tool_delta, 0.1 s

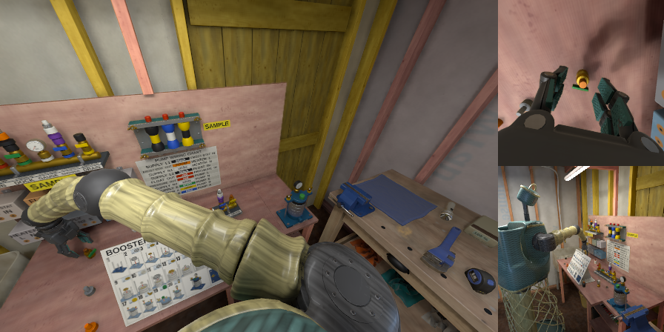R -767 732 399, 1 100 1, 15 -1 99, 56. Base. Head -49 35. Camera 822, 0 58 82, 100 0 0

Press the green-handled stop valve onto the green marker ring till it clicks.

R496505516500500494500 B500500500 E500500
